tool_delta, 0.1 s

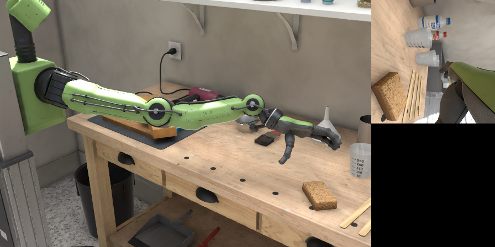R 332 611 1085, 26 64 -72, 96 -12 24, 96, tips 15 -36 106, 21 130 107, 4 130 108, -13 131 105. Camera 739, -2 41 91, 100 4 0

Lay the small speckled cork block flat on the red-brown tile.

R517497515t500500500i500500501m500500500r500500500
